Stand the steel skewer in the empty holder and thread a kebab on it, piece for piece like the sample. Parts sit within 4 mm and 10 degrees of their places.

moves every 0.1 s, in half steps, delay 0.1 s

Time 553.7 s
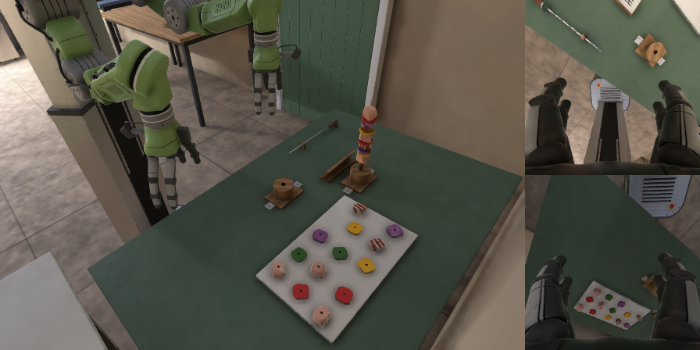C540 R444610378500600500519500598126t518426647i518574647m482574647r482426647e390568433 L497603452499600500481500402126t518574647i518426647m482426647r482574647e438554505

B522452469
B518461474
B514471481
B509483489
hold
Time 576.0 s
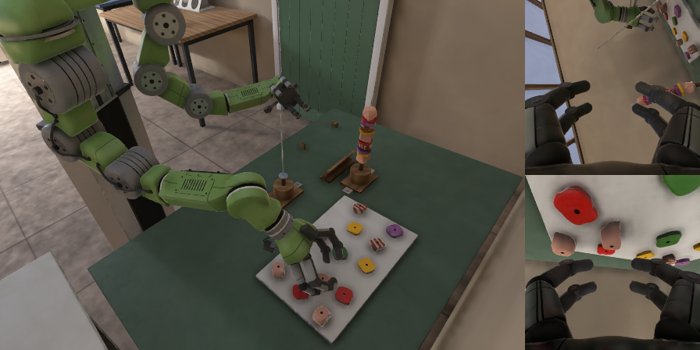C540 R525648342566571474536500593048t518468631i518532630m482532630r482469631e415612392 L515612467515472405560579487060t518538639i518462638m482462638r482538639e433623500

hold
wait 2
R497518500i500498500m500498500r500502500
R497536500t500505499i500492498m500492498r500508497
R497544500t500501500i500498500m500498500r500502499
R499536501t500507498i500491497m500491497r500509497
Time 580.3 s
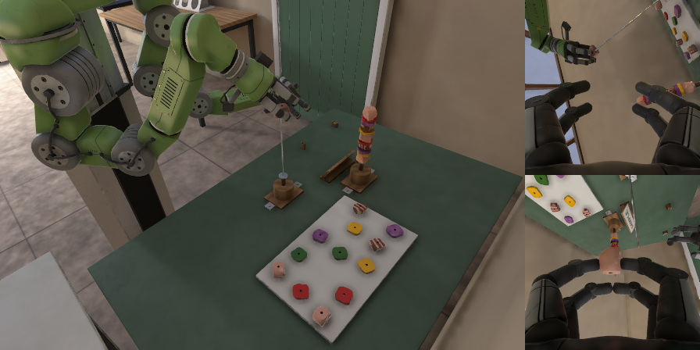C540 R508585413566571524466501594022t518479630i518517631m482508628r482492628e419601400 L515612467515472405560579487060t518538639i518462638m482462638r482538639e433622500

R497504535501492499500
R496506517
hold
R497500500
hold
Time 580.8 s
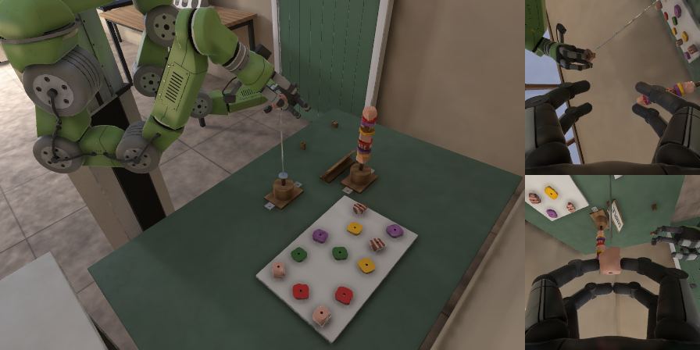C540 R508585422565571529460500592022t518479630i518517631m482508628r482492628e420601402 L515612467515472405560579487060t518538639i518462638m482462638r482538639e433622500

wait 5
R497500497
hold
hold
hold
R497508500 Le503488500
R496520501
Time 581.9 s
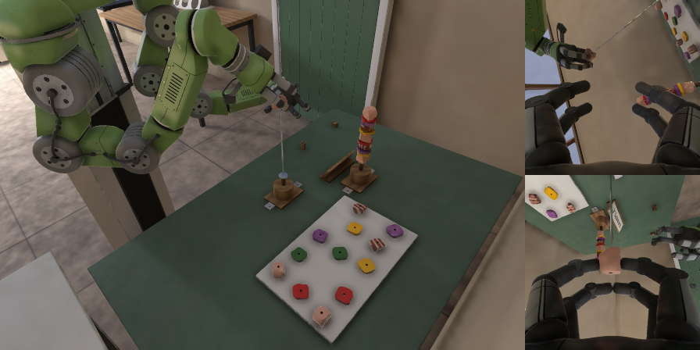C540 R508585422565571529460500591022t518479630i518517631m482508628r482492628e420601402 L515612467515472405560579487060t518538639i518462638m482462638r482538639e433622500

R496524501
R497528500
R497532500
R497544500
R499568499
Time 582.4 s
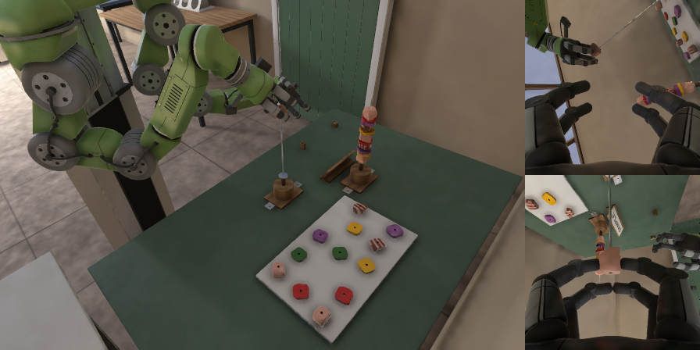C540 R507593422565571529460500591022t518479630i518517631m482508628r482492628e417606402 L515612467515472405560579487060t518538639i518462638m482462638r482538639e433621500

R499592499
R497602500
R497606500
R497604500500500500500
R497602500t500504499i500491495
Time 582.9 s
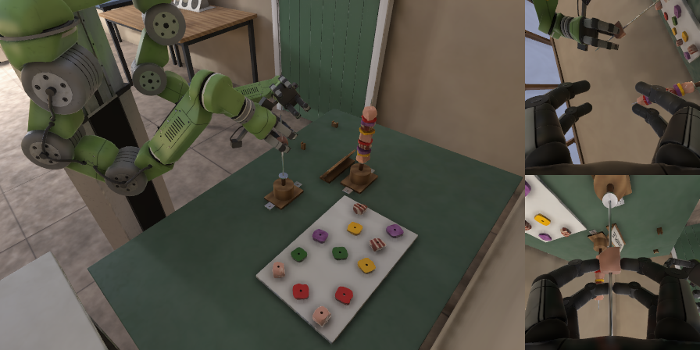C540 R508618422564571529459500591022t518479630i518517631m482508628r482492628e407618402 L515612467515472405560579487060t518538639i518462638m482462638r482538639e433621500

R497594500
R497578500
R496554498
R496534498
R497516500
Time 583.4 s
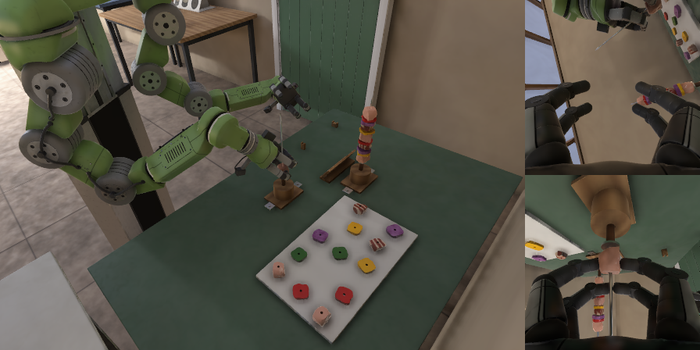C540 R507638422564571529459500591022t518478631i518516631m482508628r482492628e398626401 L515612467515472405560579487060t518538639i518462638m482462638r482538639e433621500

hold
Re508510500
hold
hold
Rt500504499i500494497
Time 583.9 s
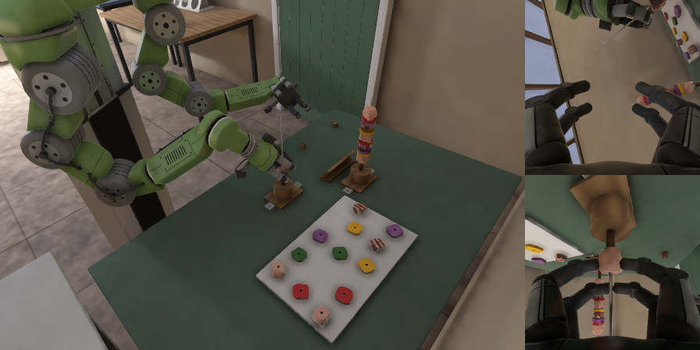C540 R507639422564571529459500591022t518478631i518516631m482508628r482492628e397627401 L515612467515472405560579487060t518538639i518462638m482462638r482538639e433621500

Rt500501500i500498499
Rt500499500i500501500m500501500r500499500
Ri500501500m500502500r500498500
Rt500498499i500502500m500503500r500497500
Rt500498499i500502499m500503500r500497500
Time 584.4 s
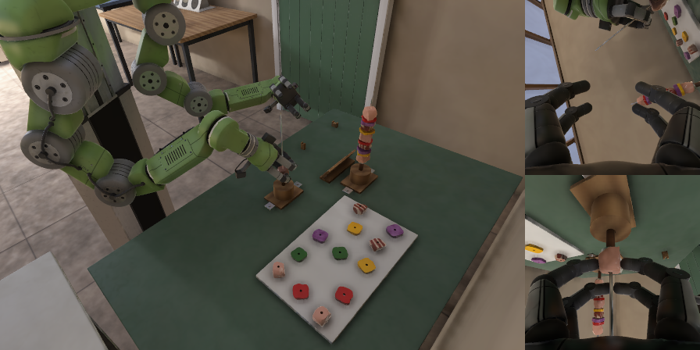C540 R507639422564571529459500591026t518477631i518518631m482509628r482491628e397627401 L515612467515472405560579487060t518538639i518462638m482462638r482538639e433621500

Rt500495500i500505500m500508501r500492501
Rt500492500i500510500m500516502r500484502
Rt500491501i500512500m500519502r500482502
Rt500496500r500486502
Rm500509501r500492501
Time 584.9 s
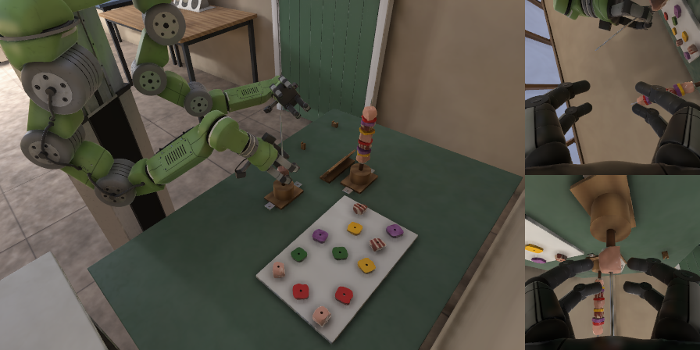C540 R507639422564571529459500591045t518467631i518529631m482525630r482474630e397627401 L515612467515472405560579487060t518538639i518462638m482462638r482538639e433621500

hold
R494498497t500501500r500498500
R481496482497496506500
R466492463494494514500
R466490431489492524500
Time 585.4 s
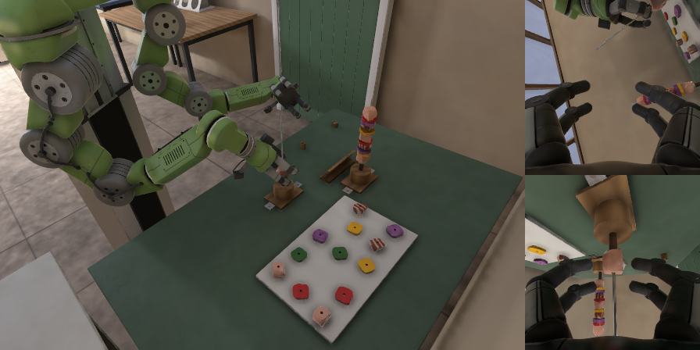C540 R505639420562573529458500591048t518468631i518532631m482531630r482469630e396627401 L515612467515472405560579487060t518538639i518462638m482462638r482538639e433621500

R481492399487494528500
R520494382490498522500e579480480 Le500498500
R561498382494506511500
R590500388499510501500
R601502394502512493500
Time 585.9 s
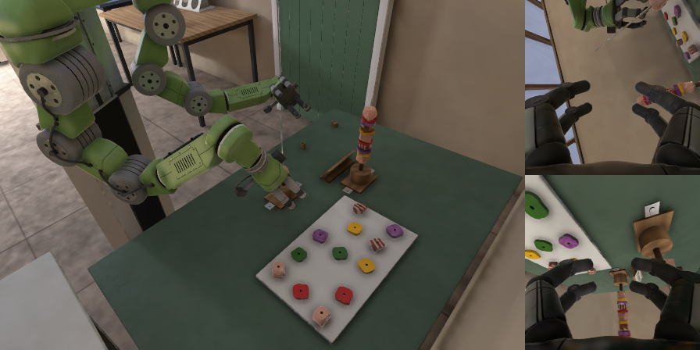C540 R510638393549584524457499590048t518468631i518532631m482531630r482469630e410622397 L515612467515472405560579487060t518538639i518462638m482462638r482538639e433621500

R604506400503512489500
R604508403504512483500
R606510406505512482500
R603514408505512482500
R591522419502510485500
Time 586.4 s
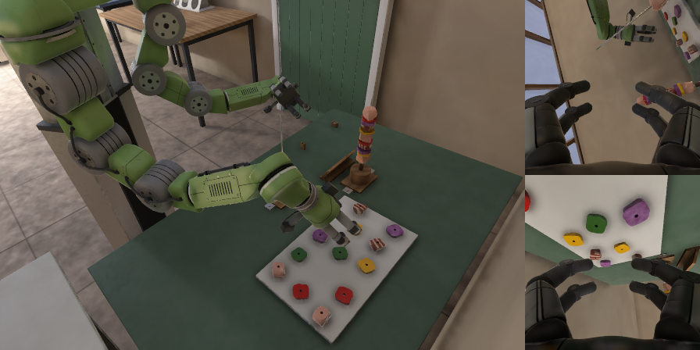C540 R538641368559577524465498594048t518468631i518532631m482531630r482469630e432617385 L515612467515472405560579487060t518538639i518462638m482462638r482538639e433620500

R574528435501508486500
R549530458501506489500
R527528476500506492500
R509518492
R501506499497502497500
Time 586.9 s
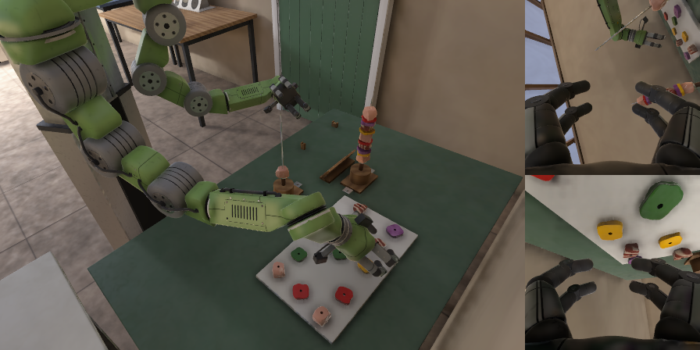C540 R553648356566571522469499595048t518468631i518532631m482531630r482469630e443613377 L515612467515472405560579487060t518538639i518462638m482462638r482538639e433620500

hold
hold
hold
hold
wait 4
R499512501500496500500t500502499i500498500m500498500r500502500
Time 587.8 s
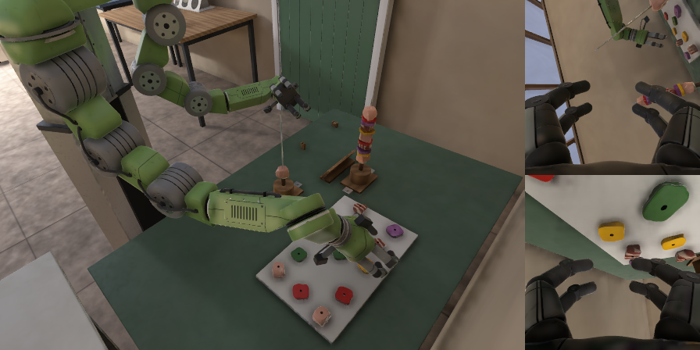C540 R553648356567571521470500595048t518468631i518532631m482531630r482469630e442614377 L515612467515472405560579487060t518538639i518462638m482462638r482538639e433620500

R497528503500494500500i500497499m500497499r500503499
R499536501t500503499i500494498m500494498r500506498
R499534501501498499500i500499500m500499500r500501500
R499532501t500501500r500499501
R497526500
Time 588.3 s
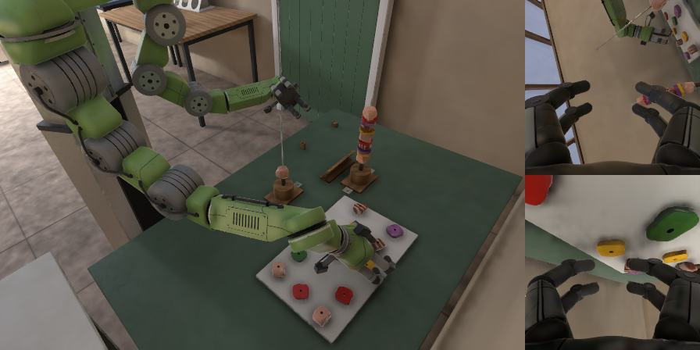C540 R553657356566571524467499594042t518471630i518529630m482528630r482472630e442615377 L515612467515472405560579487060t518538639i518462638m482462638r482538639e433620500

R497514500
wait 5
R499498501
hold
hold
Rt500506500i500495500m500495500r500505500
R499498501t500511500i500489500m500489500r500511500
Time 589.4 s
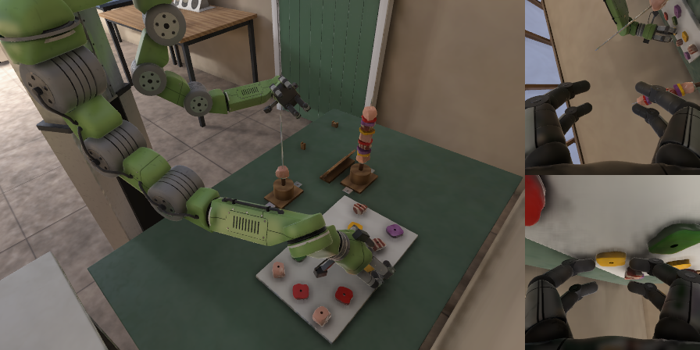C540 R553659356567571524467499594042t518471630i518529630m482529630r482471630e442616377 L515612467515472405560579487060t518538639i518462638m482462638r482538639e433620500

Rt500511500i500488500m500488500r500512500
Rt500505500m500488500r500512500
Rt500496499i500497498m500500499r500500499
Rt500499497i500494496m500500498r500501498
R500500500t500503497i500491495m500498497r500503497
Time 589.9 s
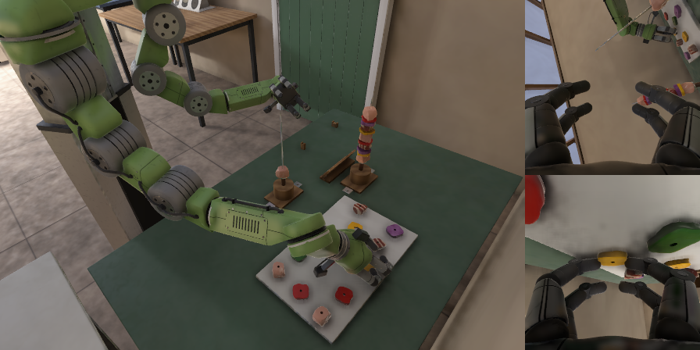C540 R553658356567571524467499594030t518477631i518523632m482516630r482484630e442616377 L514612467515472405560579487060t518538639i518462638m482462638r482538639e433620500

Rt500505497m500495497r500505497
Rt500508498i500491497m500494498r500506498
Ri500490497m500495499
R499490501r500503500
R497478503i500489496
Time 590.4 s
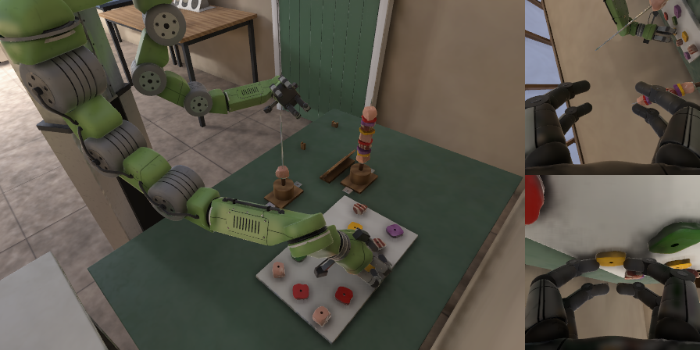C540 R553659356567571524467499594029t518477630i518522630m482512627r482488627e442616377 L515612467515472405560579487060t518538639i518462638m482462638r482538639e433620500

R494462505
R491448511500504500500
R485440519500506500500t500508496m500499500
R483432526500508500500i500488495r500501499
R479432530500508500500
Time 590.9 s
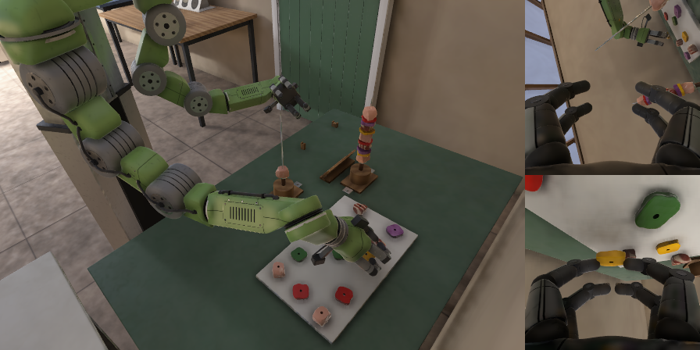C540 R551649358567571522469500595029t518477631i518522631m482510627r482490627e441616379 L515612467515472405560579487060t518538639i518462638m482462638r482538639e433620500

R476434536500510500500
R473436538500512500500
R471438540501512501500
R471438543501512501500
R470440544500512500500
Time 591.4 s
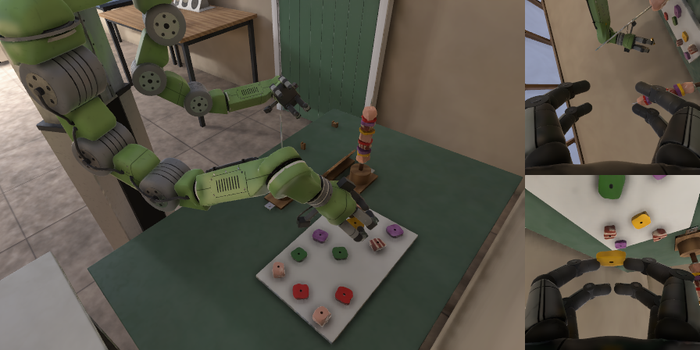C540 R545632367569571515479500598029t518477631i518522631m482510627r482490626e435616385 L515612467515472405560579486060t518538639i518462638m482462638r482538639e433620500

R470442544500512500500
R470444544501512501500
R470442547501514501500
R467444547500514500500
R467444547500514500500
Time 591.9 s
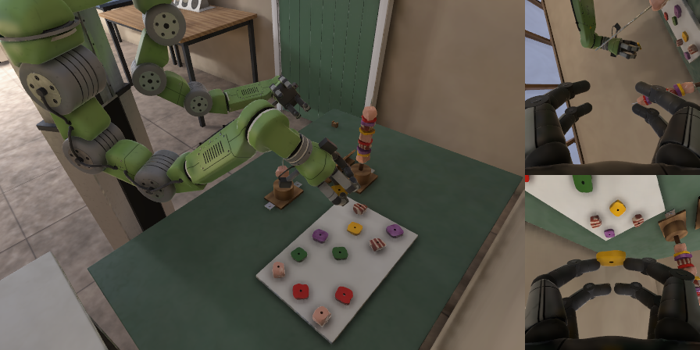C540 R537617378570571507491500600029t518477631i518522631m482509627r482490626e431614391 L515612467515472405560579486060t518538639i518462638m482462638r482538639e433620500

R467446547501514501500
R468448548500514503500
R467448549499514501500
R465450551500514500500
R462452551501514501500
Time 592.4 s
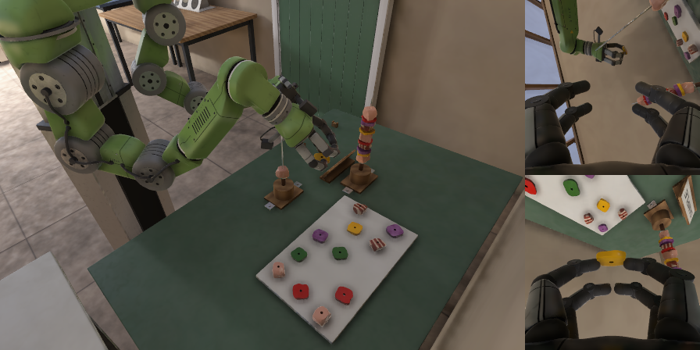C540 R529603390571571497504500600029t518477631i518522631m482509627r482490626e428611398 L515612467515472405560579486060t518538639i518462638m482462638r482538639e433620500

R461454552501514501500e502484526 Le500498500
R462454553500514500500
R462456553500514500500
R462460553501514501500
R462464553501514501500
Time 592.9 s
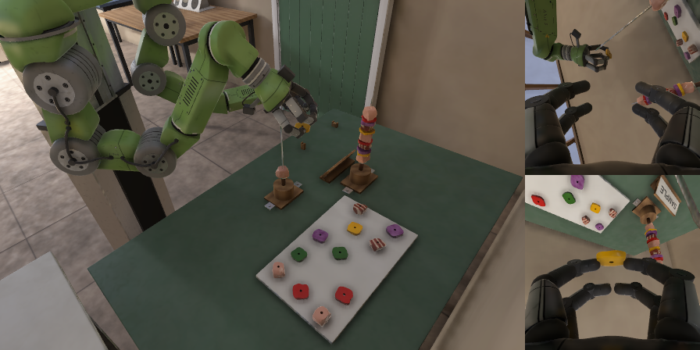C540 R519591403570571488517500599029t518477631i518522631m482509627r482490626e427606405 L515612467515472405560579486060t518538639i518462638m482462638r482538639e433620500

R465470551500514500500
R468478545500512500500
R471488537500510500500
R477498529500508500500
R483506520
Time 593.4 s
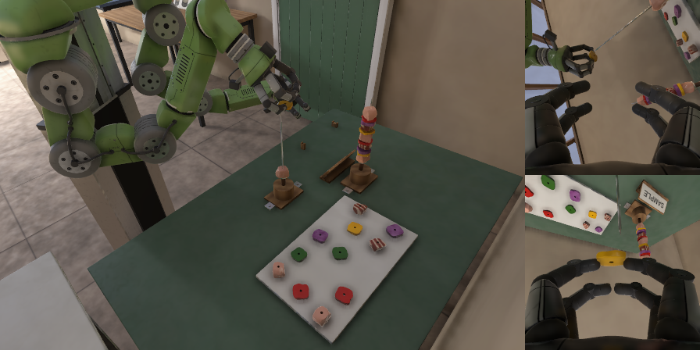C540 R511584416568571480528500596029t518477631i518522631m482509627r482490626e425602412 L515612467515472405560579486060t518538639i518462638m482462638r482538639e433620500

R491508511501502501500
R494504503
hold
hold
hold
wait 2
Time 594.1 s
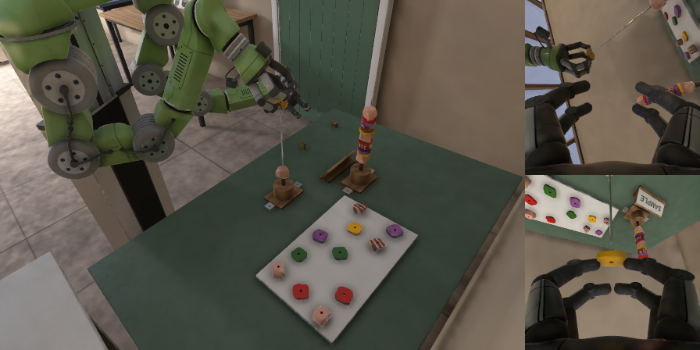C540 R508586418567571479531499595029t518477631i518522631m482509627r482490626e423602413 L515612467515472405560579487060t518538639i518462638m482462638r482538639e433620500

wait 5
R496510498
R496520498
R496524498
R497522500
R497524500
R497528500
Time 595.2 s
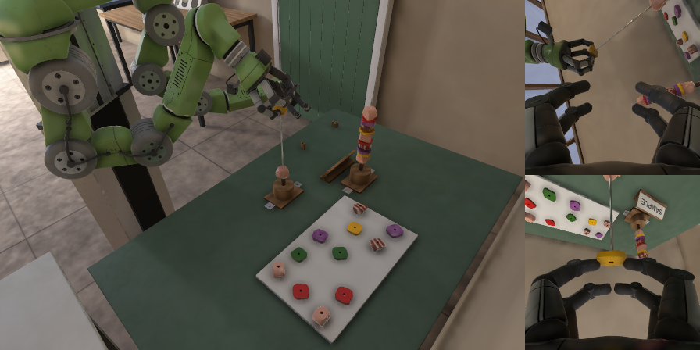C540 R508590418567571479531499595029t518477631i518522631m482509627r482490626e421605412 L515612467515472405560579487060t518538639i518462638m482462638r482538639e433620500

R497538500
R499548499
R499558499
R497564500
R497568500
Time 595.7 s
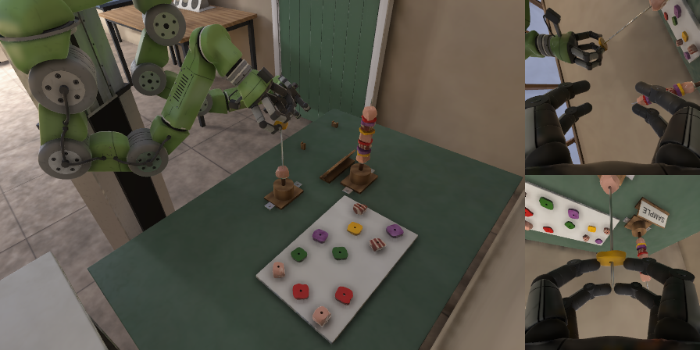C540 R508603418567571479531499595029t518477631i518522631m482509627r482490626e415613410 L515612467515472405560579487060t518538639i518462638m482462638r482538639e433620500

R497568500
R496568498
R497566500
R499566499
R499562499
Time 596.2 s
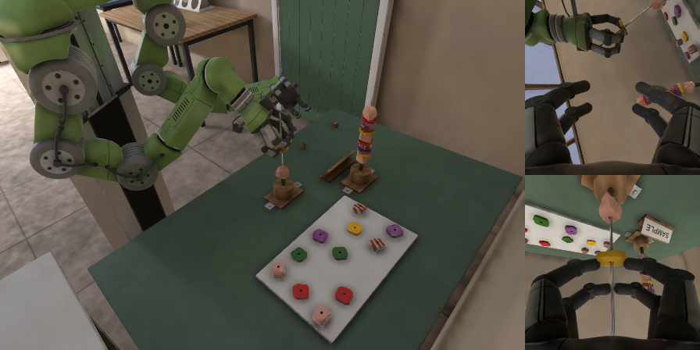C540 R508619418567571479531499595029t518477631i518522631m482509627r482490626e408620407 L515612467515472405560579487060t518538639i518462638m482462638r482538639e433620500

R497552500
R497542500
R497530500
R497522500
R497510500
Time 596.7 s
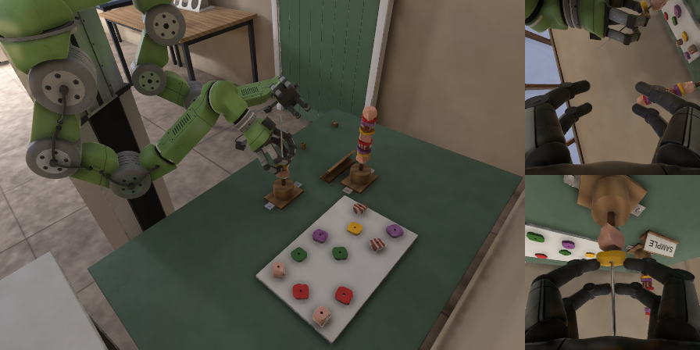C540 R508632418567571479531499595029t518477631i518522631m482509627r482490626e403624405 L515612467515472405560579487060t518538639i518462638m482462638r482538639e433620500

hold
hold
Rt500506497i500491497
Rt500502499i500497499
Rt500499500i500501500m500501500r500499500
Rt500498500i500501500m500502500r500498500
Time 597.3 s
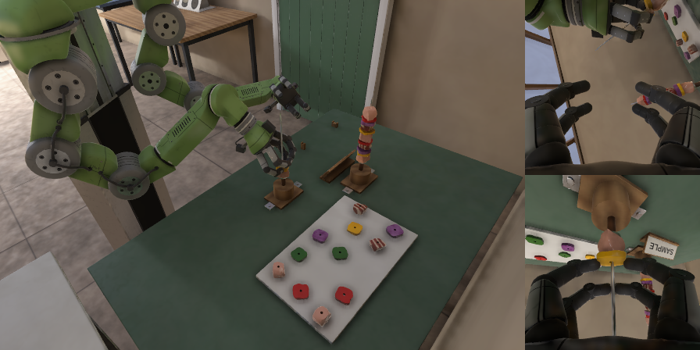C540 R508634418567571479531499595029t518477631i518522631m482509627r482490626e403624404 L515612467515472405560579487060t518538639i518462638m482462638r482538639e433620500

Rt500498500i500502500m500503500r500497500
Rt500497500i500503500m500503500r500497500
Rt500495500i500506500m500508501r500492501
Rt500491501i500510502m500516503r500484503
Rt500494500i500508501m500517503r500484503
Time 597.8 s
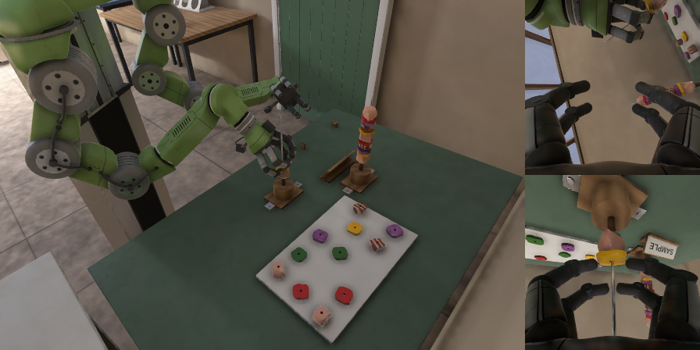C540 R508634418567571479531499595036t518473631i518526631m482514627r482486627e403624404 L515612467515472405560579487060t518538639i518462638m482462638r482538639e433620500

Rt500497500i500504499r500488503
R494498500t500500499i500500498m500507501r500493501
R476494500500498503500t500501500m500503501r500497501
R452490495501496504500t500501500
R431484471501488507500r500499501
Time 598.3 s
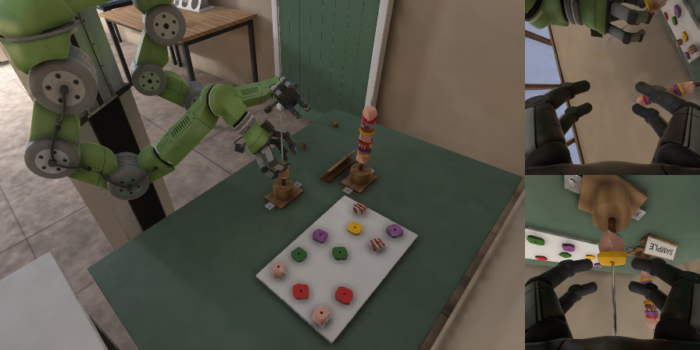C540 R506634418567572479530500595048t518468631i518532631m482531630r482470630e402624404 L515612467515472405560579487060t518538639i518462638m482462638r482538639e433620500

R423484443501480510500
R460490412502474509500
R515502394503470506500
R568510400501470501500
R600512420499474499500
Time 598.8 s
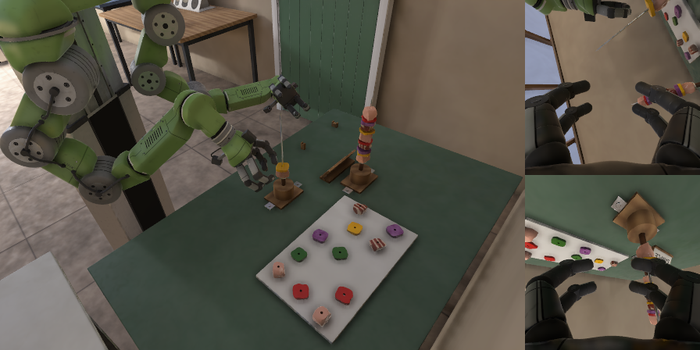C540 R496632402565576493512499599047t518468631i518532631m482531630r482469631e390623401 L514611467515472405560579487060t518538639i518462638m482462638r482538639e433620500

R619514440497478497500
R624514452499480496500
R628514462500482494500
R630514468500484494500
R630516473499484493500
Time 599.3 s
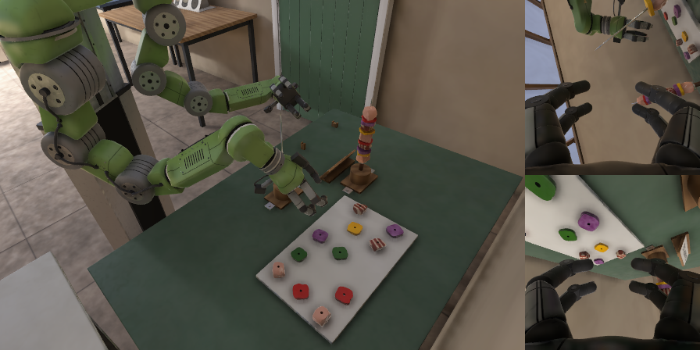C540 R526636387566575507491499600047t518468631i518532631m482531630r482469631e417622397 L515612467515472405560579487060t518538639i518462638m482462638r482538639e433620500

R631518475499484493500
R630520479500484494500
R625522480500486494500
R607526484500490494500
R586528487500492494500
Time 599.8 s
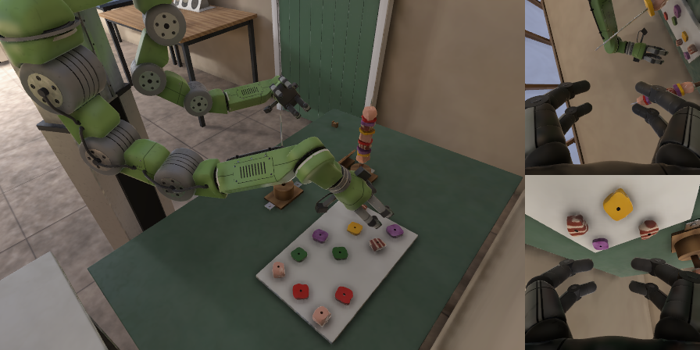C540 R561642381567573517476499597047t518468631i518532631m482531630r482469631e445612389 L515612467515472405560579487060t518538639i518462638m482462638r482538639e433620500

R556528493499494496500
R533524497
R513514502
hold
hold
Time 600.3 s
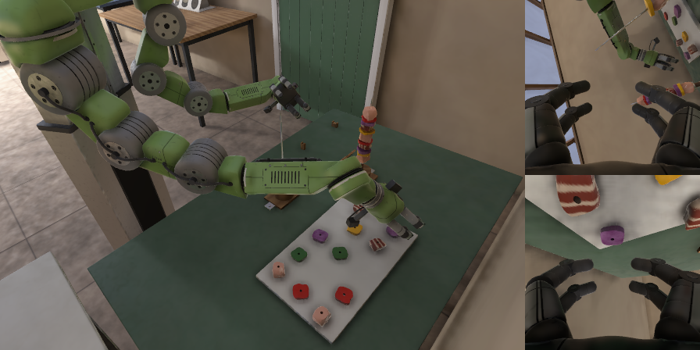C540 R575648379567571520471500596047t518468631i518532631m482531630r482469631e457605386 L515612467515472405560579487060t518538639i518462638m482462638r482538639e433620500

hold
hold
hold
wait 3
R500514500
R500530500501498499500
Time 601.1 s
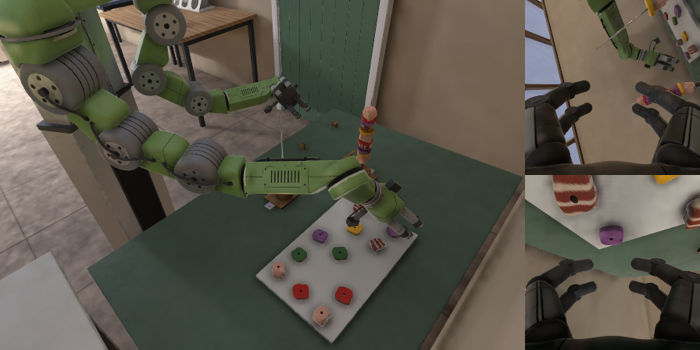C540 R575648380567571520472500596047t518468631i518532631m482531630r482469631e457605386 L515612467515472405560579487060t518538639i518462638m482462638r482538639e433620500

R500538500
R499536499
R497532500
R496524501
R496514501
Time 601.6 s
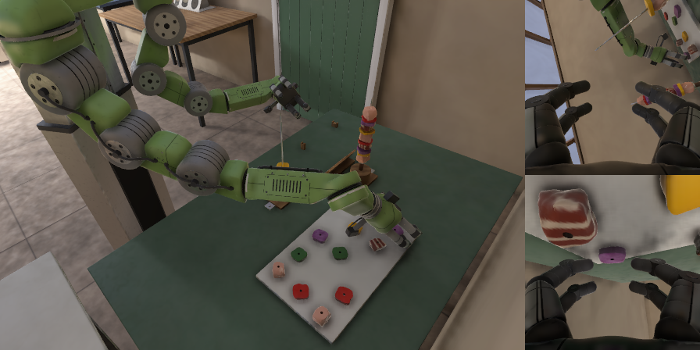C540 R575657379568571521471500596047t518468631i518532631m482531630r482469631e458606385 L515612467515472405560579487060t518538639i518462638m482462638r482538639e433620500

hold
hold
Rt500505500i500494500m500495500r500506500
Rt500510500i500489500m500489500r500512500
Rt500511500i500488500m500488500r500512500
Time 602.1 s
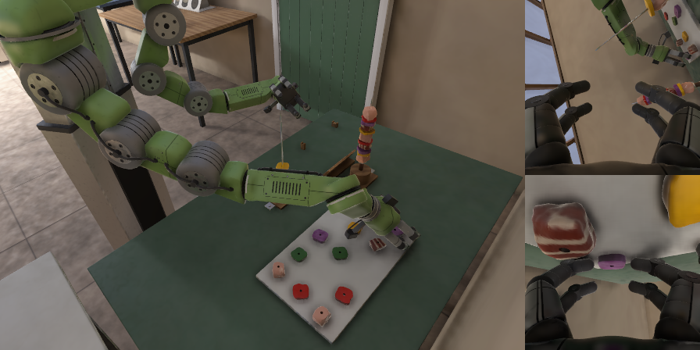C540 R575659380568571521471500596039t518473631i518527630m482527631r482473631e458606385 L515612467515472405560579487060t518538639i518462638m482462638r482538639e433620500

Rt500511500i500488500m500488500r500512500
Rt500497500i500499500m500497500r500503500
Rt500498498i500496498m500500499r500501498
Rt500500497i500493496m500498497r500502497
Rt500504497i500492496m500496496r500505496
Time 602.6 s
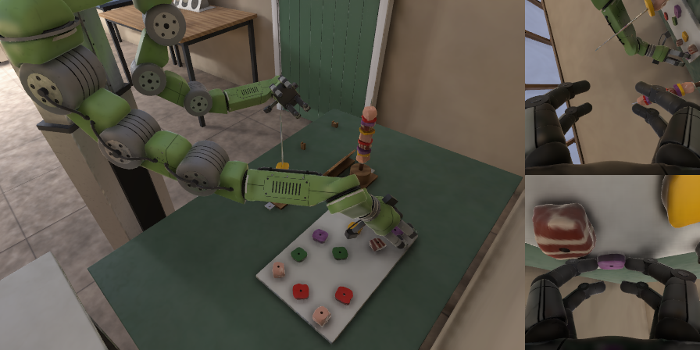C540 R575659380568571521471500596032t518475630i518522630m482518630r482482629e458606385 L515612467515472405560579487060t518538639i518462638m482462638r482538639e433620500

R497492500i500494497
R496478501t500508499i500491498m500494499r500506499
R493456504500502500500t500507499i500492498m500497500r500503500
R485440508t500505500i500494500m500500502r500499502
R475428514500502500500t500503499m500503502
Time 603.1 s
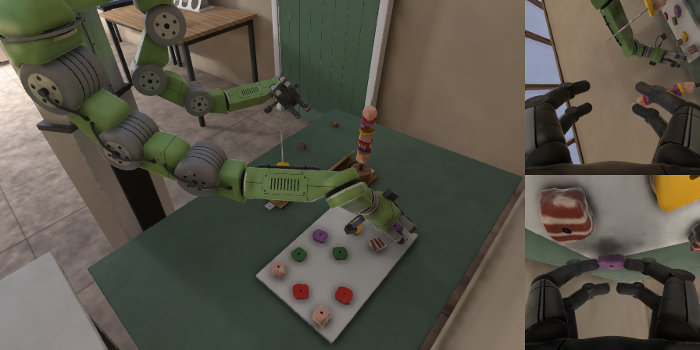C540 R574653380568571520472500596029t518477631i518522631m482512627r482489627e457607386 L515612467515472405560579487060t518538639i518462638m482462638r482538639e433620500

R465422521500504500500t500504498i500493497m500502501r500498501
R458422525500504500500t500505498i500492496m500499500r500501500
R452422528500504500500i500491496m500498499r500502499
R451426529501504501500t500506498i500490496m500497499r500503499
R449428530501506501500t500507497m500497499r500503499
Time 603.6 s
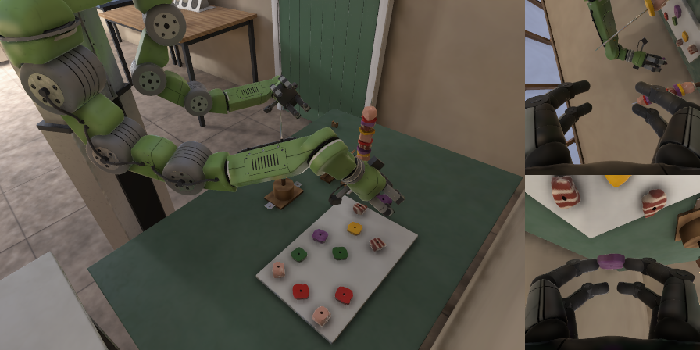C540 R564634386569571517475500597030t518476631i518522631m482513628r482488628e449609390 L515612467515472405560579486060t518538639i518462638m482462638r482538639e433620500

R446430533500506500500r500502499
R445430534500506500500
R443430533501506501500
R443432533501504501500
R442436534501504501500
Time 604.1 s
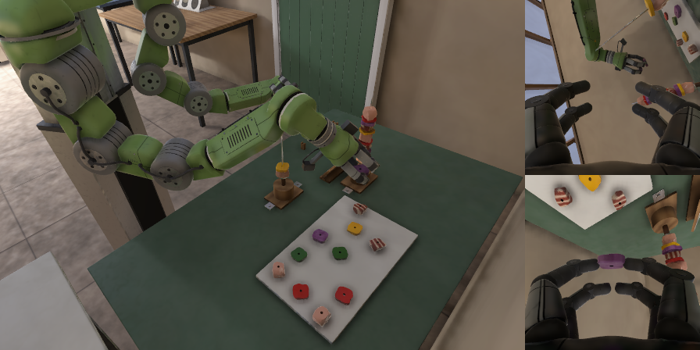C540 R550616394570571513481500598029t518477631i518522631m482511627r482490627e440609394 L515612467515472405560579486060t518538639i518462638m482462638r482538639e433620500

R440438535501506501500
R440438538501506501500
R439438540500506500500
R436442540499506501500
R434446541500506503500
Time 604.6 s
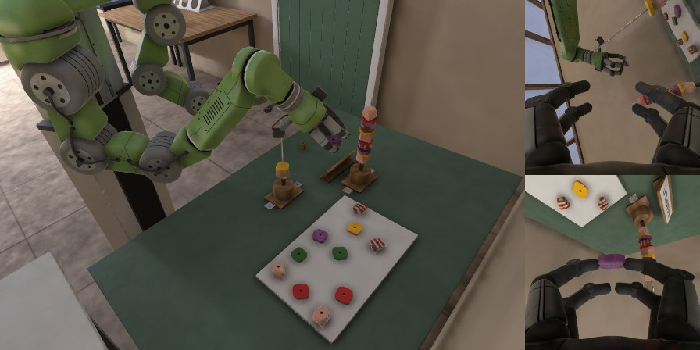C540 R533599404570570509488500599029t518477631i518522631m482511627r482490627e431607400 L515612467515472405560579486060t518538639i518462638m482462638r482538639e433620500

R433448542501506501500
R431450544501506501500
R433456542501506501500
R436464542500506500500
R443474538500506500500
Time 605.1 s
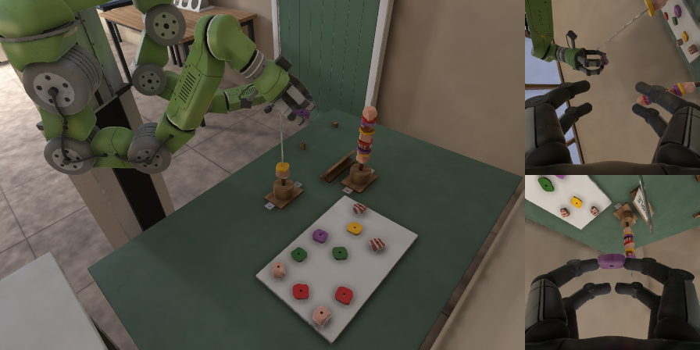C540 R518588413571570505493500600029t518477631i518522631m482511627r482490627e425603404 L515612467515472405560579486060t518538639i518462638m482462638r482538639e433620500

R452484533
R462496524501502501500
R474506516501502501500
R484508509t500505498i500491496m500501500r500499500
R493504504t500503498i500494497m500504501r500496501
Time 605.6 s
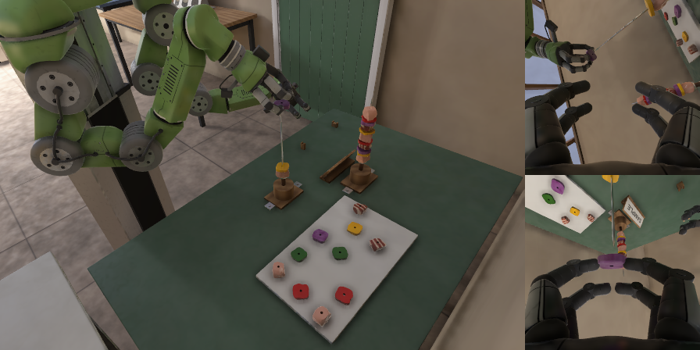C540 R508587420571570503496500600029t518477631i518522631m482511627r482490627e418603407 L515612467515472405560579486060t518538639i518462638m482462638r482538639e433620500

Rt500503499i500494498m500505502r500496502
hold
Ri500495498
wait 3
R496510501
R494520503
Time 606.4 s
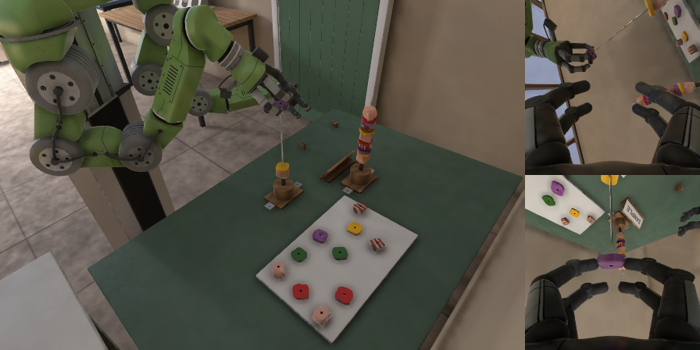C540 R507587420571571503496499600030t518476631i518522631m482515629r482486629e417604407 L515612467515472405560579487060t518538639i518462638m482462638r482538639e433620500

R496524504
R499522501
R497528500
R497536500
R497550500
